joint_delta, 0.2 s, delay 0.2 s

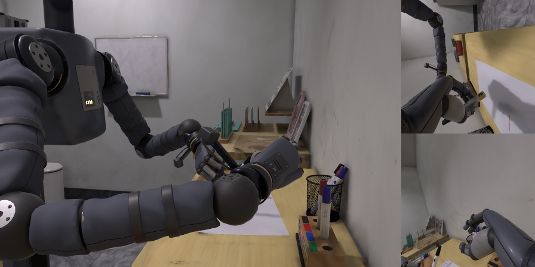R joints 22 41 -16 87 136 -50 -30, 563 -192 198, -2 97 -26, 83 16 53, 28, tips 15 25 125, 24 68 125, 6 68 126, -10 40 66, -21 39 60. L joints 19 28 -42 119 45 -47 -78, 485 -8 79, 80 -26 -54, 31 95 -1, 10, tips 15 -34 124, 24 -59 125, 6 -59 125, -10 -43 56, -22 -42 51. Torso joints 625. Base. Camera 473 -866 354, -7 98 -16, 100 7 0

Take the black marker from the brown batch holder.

R670482385422429341478501t499500500m500500500r500500500l500500500 L504464483482465527473490t503479492i498511496m500510495r500500500l501500500 B500500500
